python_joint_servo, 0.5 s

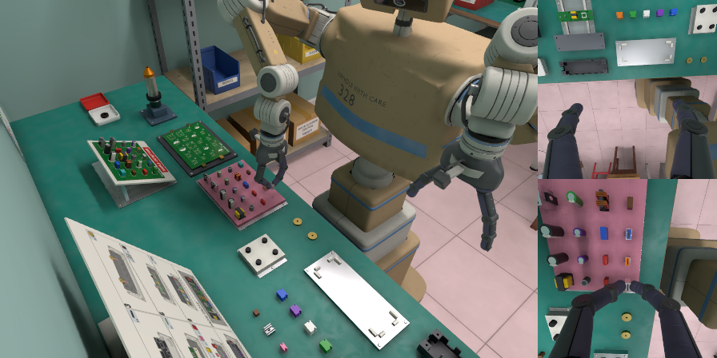R joints 122 -1 -126 110 -47 16 18, 330 -84 61, 0 0 -100, -100 -1 0, 3, tips 0 -10 145, 0 10 146. L joints 170 46 -133 123 -84 50 -120, 274 352 291, 0 0 -100, 0 -100 0, 126, tips 0 75 146, 0 -74 147. Torso joints 425. Base. Camera 785 528 787, -43 -59 -68, -81 59 0
right.servo_j([2.132, -0.024, -2.192, 1.924, -0.820, 0.285, 0.314])
right.gripper.move(0.003)
right.move_thumb(0.000, -0.010, 0.145)
right.move_index(0.000, 0.010, 0.146)
left.servo_j([2.967, 0.804, -2.328, 2.153, -1.462, 0.871, -2.097])
left.gripper.move(0.126)
left.move_thumb(0.000, 0.075, 0.146)
left.move_index(0.000, -0.074, 0.147)
torso.move(0.425)
base.move(0.000, 0.000, 0.000)

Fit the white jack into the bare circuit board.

right.servo_j([2.144, 0.408, -2.201, 2.135, -0.986, 0.206, 0.055])
right.gripper.move(0.000)
right.move_thumb(0.000, -0.003, 0.143)
right.move_index(0.000, -0.001, 0.141)
left.servo_j([2.968, 0.804, -2.329, 2.152, -1.463, 0.871, -2.099])
